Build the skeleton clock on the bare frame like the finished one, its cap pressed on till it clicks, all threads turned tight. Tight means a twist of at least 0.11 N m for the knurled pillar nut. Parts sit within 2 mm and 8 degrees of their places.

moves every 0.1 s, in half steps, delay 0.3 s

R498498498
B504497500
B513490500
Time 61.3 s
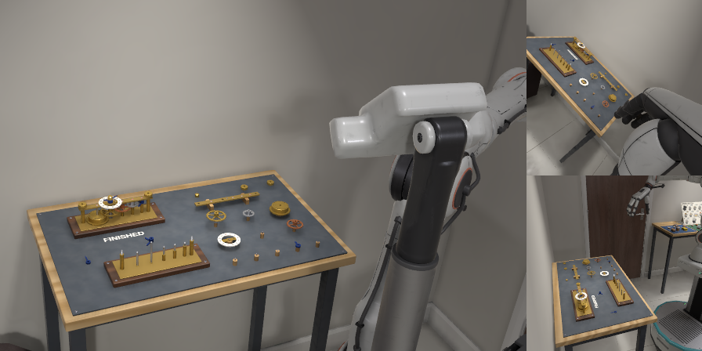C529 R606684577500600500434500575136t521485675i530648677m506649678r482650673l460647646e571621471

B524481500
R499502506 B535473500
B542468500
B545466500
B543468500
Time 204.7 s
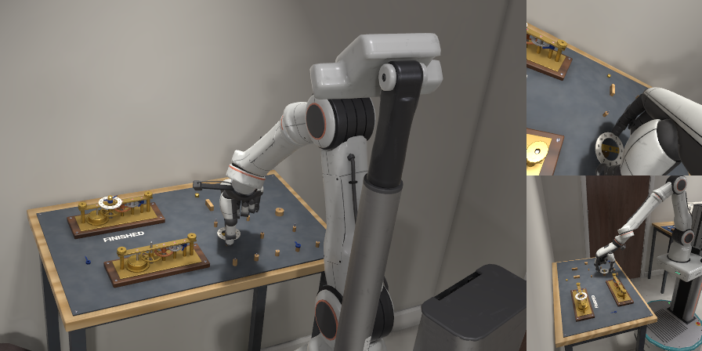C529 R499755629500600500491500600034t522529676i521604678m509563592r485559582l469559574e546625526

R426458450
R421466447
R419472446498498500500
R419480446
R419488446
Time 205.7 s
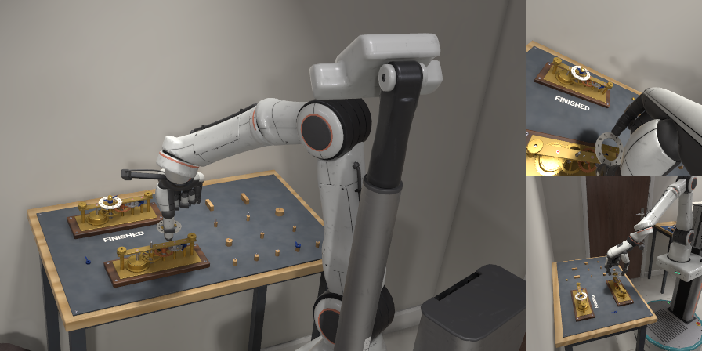C529 R462739604500600500490500599034t522529676i521604678m509563592r485559582l469559574e541623515

R493520493
R500510498
R502500498500498500500t499506499r500501499
hold
hold
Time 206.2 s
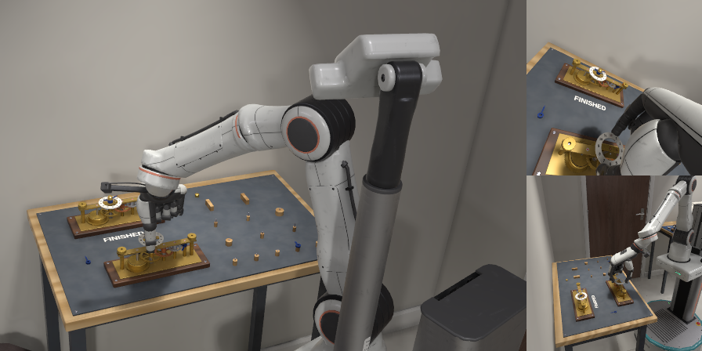C529 R454745599500600499489500599034t522529676i521604678m509563592r485559582l469559574e535625516

R504500499
R504504499
R502506500
R502506500
R502506500
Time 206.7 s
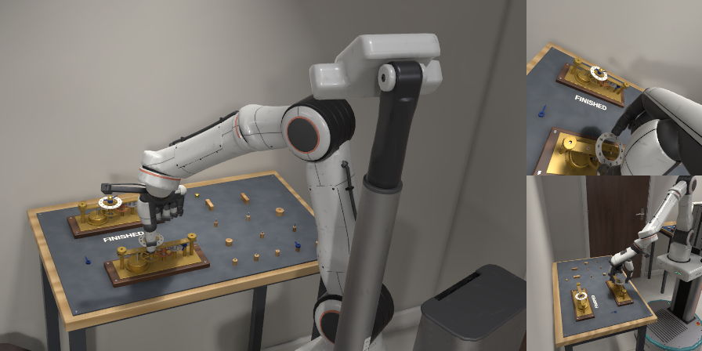C529 R454745599500600500488500599034t520529676i521604678m509563592r486560581l469559574e535625516

R502508500
R502508500500502500500
R504508499
R502506500
R502508500
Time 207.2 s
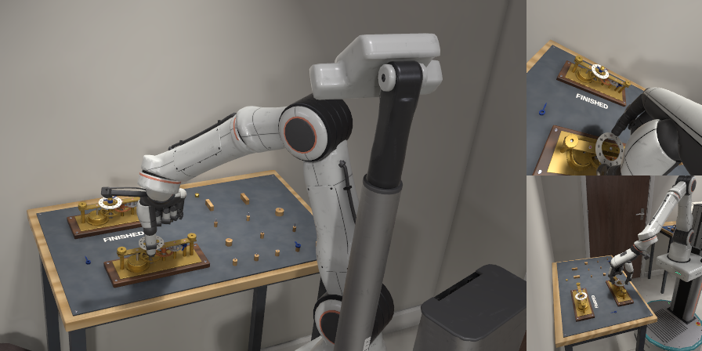C529 R454748599500600499489501599034t520529676i521604678m509563592r486560581l469559574e533626517

R502506500
R502504500
R502502500
hold
hold
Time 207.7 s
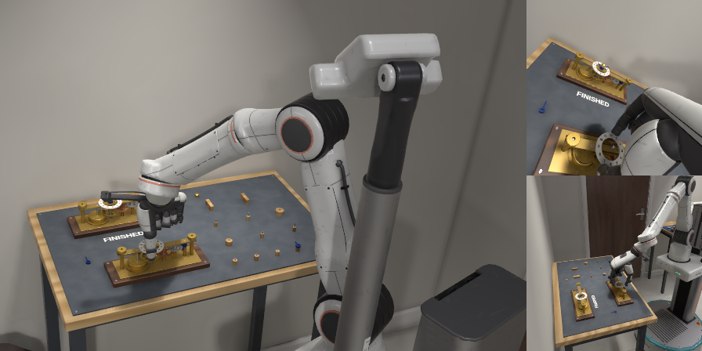C529 R454750599500600499489501599034t520529676i521604678m509563592r486560581l469559574e532626518

hold
Rt501500501i501501501
Rt500486503i500518503m500499504r500500502
Rt500469502i500529502m500499508r500499502l501499502
Rt501466500i500538497m500498511r500498509l500500505
Rt501470496m500500509r500499506l500498505
Ri501514496m500500506r500499504l501496505
Ri500504499r500500503l501497505
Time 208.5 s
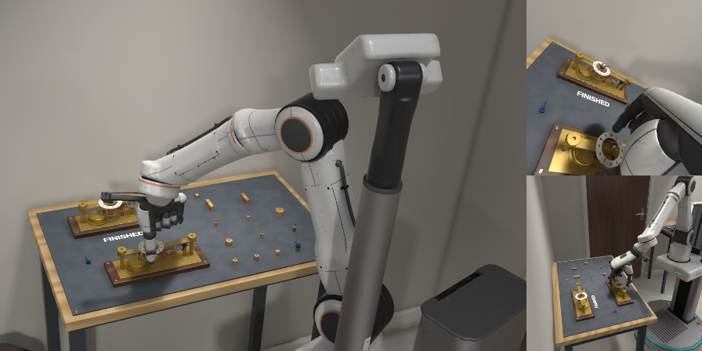C529 R454750599500600499489501599057t520514679i521622681m509562596r486560583l469558575e532626518

Rm500500501
Rr500500503
Rr500500502l501501502
R502494500t500505501i500489502r500499502
R502488500t500511502
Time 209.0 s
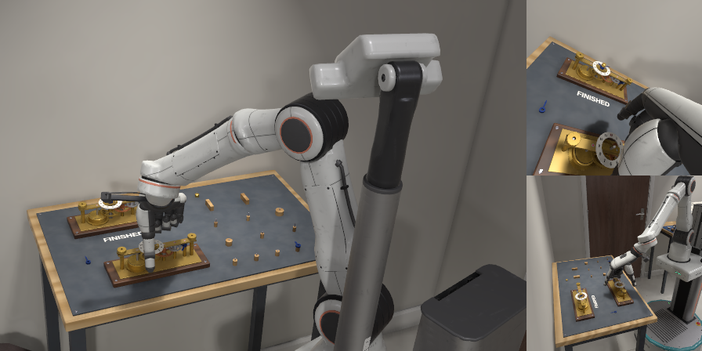C529 R454750599500600499489501599100t521485675i521649676m509562606r486558591l470554583e532626518

R506478501t500512501i500488501
R513468502500502500500t500513500i500489500
R528468507500506500500t500510500i500489500
R549478513500512500500t500511500i500489500
R571490520500518500500t500512500i500489500
